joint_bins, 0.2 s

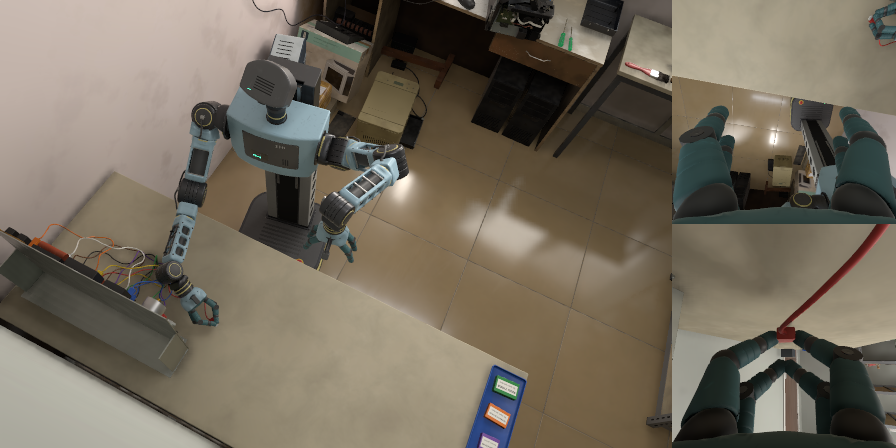R joints 44 2 -15 53 58 -65 -152, 662 -23 70, 36 74 -57, -90 43 0, 12, tips 19 -12 130, 19 16 131, -19 6 130, -19 -4 131. L joints 153 40 -129 74 -49 110 -65, 455 300 461, 0 0 -100, 0 -100 0, 112, tips 19 66 131, 19 -66 131, -19 -66 131, -19 66 131. Torso joints 644. Base. Camera 1040 372 1730, -46 -5 -89, -27 96 8

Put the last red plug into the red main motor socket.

120 130 127 144 123 128 139 0 128 128 128 128 128 128 128 128 128 128 128 128 128 128 128 128 128 128 128 255 128 128 128 128 128 128 128 128 128 128 128 128 128 128 128 128
